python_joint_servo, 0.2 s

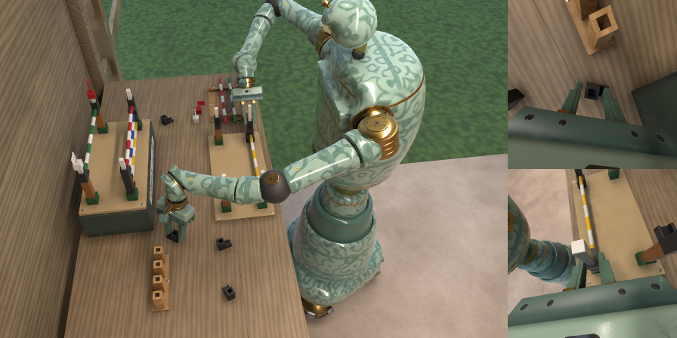R joints 104 67 -121 126 -79 42 -62, 362 -162 108, 0 67 -74, 100 0 -1, 21. L joints 80 18 -81 44 91 -94 -71, 653 248 32, 15 19 -97, 79 -61 0, 38. Torso joints 348. Base. Camera 517 1054 1188, -9 -67 -74, -99 14 0
right.servo_j([1.814, 1.172, -2.109, 2.200, -1.373, 0.731, -1.088])
right.gripper.move(0.021)
left.servo_j([1.392, 0.307, -1.408, 0.769, 1.581, -1.649, -1.232])
left.gripper.move(0.038)
torso.move(0.348)
base.move(0.000, 0.000, 0.000)

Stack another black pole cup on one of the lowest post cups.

right.servo_j([1.802, 1.168, -2.112, 2.194, -1.378, 0.721, -1.089])
right.gripper.move(0.012)
left.servo_j([1.387, 0.304, -1.407, 0.756, 1.573, -1.636, -1.245])
